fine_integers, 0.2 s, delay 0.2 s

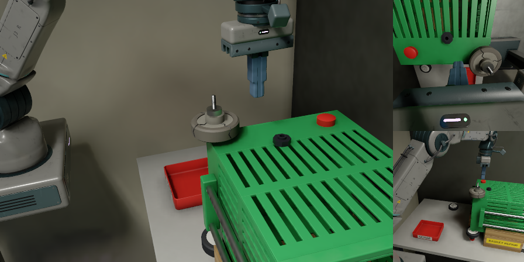R 563 -340 429, 0 0 -100, -100 -4 0, 0. Base. Camera 307 -927 691, 20 86 -47, 96 -27 -7
56307,-33978,42919,22644,-21763,-45,0,0,0,0

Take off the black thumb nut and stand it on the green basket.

56724,-34567,42619,21879,-21344,1175,4295,3,-1,-2
